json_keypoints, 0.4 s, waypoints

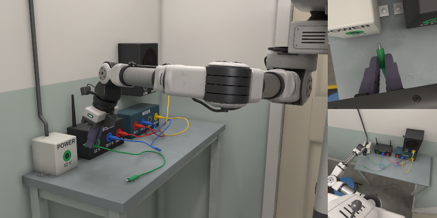R 750 260 87, 36 3 -93, 8 -100 0, 10. Base. Camera 130 992 398, 45 -87 -22, -89 -46 0
{"arm": {"points": [706.3, 257.2, 198.9, 748.9, 275.3, 87.2, 751.2, 245.2, 87.3]}, "base": [0.0, 0.0, 0.000]}

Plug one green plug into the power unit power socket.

{"arm": {"points": [713.2, 263.0, 196.2, 758.0, 272.9, 84.9, 758.0, 252.9, 84.9]}, "base": [0.3, 0.4, 0.000]}
